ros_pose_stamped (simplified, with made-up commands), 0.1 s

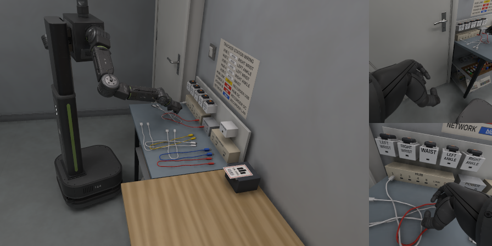R 435 -463 67, 24 47 -85, 90 -44 0, 14, tips 14 21 91, 14 58 91, 5 36 62, -8 34 55, -18 33 50. L 272 316 181, -14 -51 -85, -97 26 0, 15, tips 14 -20 90, 14 -58 91, 6 -37 62, -8 -34 56, -18 -33 50. Base. Camera -400 -1719 843, 52 70 -49, 83 -54 10
right_pose: {position: {x: 0.4350, y: -0.4630, z: 0.0667}, orientation: {x: -0.818, y: -0.507, z: -0.232, w: 0.143}}
right_gripper: {position: 0.0135}
right_thumb: {thumb_x: 0.0142, thumb_y: 0.0211, thumb_z: 0.0909}
right_index: {index_x: 0.0141, index_y: 0.0580, index_z: 0.0913}
right_middle: {middle_x: 0.0054, middle_y: 0.0365, middle_z: 0.0620}
right_ring: {ring_x: -0.0079, ring_y: 0.0339, ring_z: 0.0549}
right_little: {little_x: -0.0181, little_y: 0.0331, little_z: 0.0496}
left_pose: {position: {x: 0.2717, y: 0.3160, z: 0.1805}, orientation: {x: 0.585, y: -0.763, z: 0.167, w: 0.217}}
left_gripper: {position: 0.0146}
left_thumb: {thumb_x: 0.0145, thumb_y: -0.0203, thumb_z: 0.0901}
left_index: {index_x: 0.0141, index_y: -0.0582, index_z: 0.0913}
left_middle: {middle_x: 0.0056, middle_y: -0.0369, middle_z: 0.0620}
left_ring: {ring_x: -0.0082, ring_y: -0.0339, ring_z: 0.0561}
left_little: {little_x: -0.0176, little_y: -0.0326, little_z: 0.0497}
base: {forward: 0.0000, left: 0.0000, turn_left: 0.000}

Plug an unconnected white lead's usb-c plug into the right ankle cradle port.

right_pose: {position: {x: 0.4047, y: -0.5371, z: 0.0691}, orientation: {x: -0.832, y: -0.486, z: -0.232, w: 0.134}}
right_gripper: {position: 0.0133}
right_thumb: {thumb_x: 0.0143, thumb_y: 0.0212, thumb_z: 0.0909}
right_index: {index_x: 0.0141, index_y: 0.0580, index_z: 0.0912}
right_middle: {middle_x: 0.0054, middle_y: 0.0367, middle_z: 0.0614}
right_little: {little_x: -0.0179, little_y: 0.0332, little_z: 0.0490}
left_pose: {position: {x: 0.2717, y: 0.3159, z: 0.1806}, orientation: {x: 0.585, y: -0.763, z: 0.168, w: 0.218}}
left_thumb: {thumb_x: 0.0145, thumb_y: -0.0204, thumb_z: 0.0900}
left_index: {index_x: 0.0143, index_y: -0.0588, index_z: 0.0920}
left_middle: {middle_x: 0.0056, middle_y: -0.0370, middle_z: 0.0613}
left_ring: {ring_x: -0.0082, ring_y: -0.0340, ring_z: 0.0558}
left_little: {little_x: -0.0178, little_y: -0.0330, little_z: 0.0496}
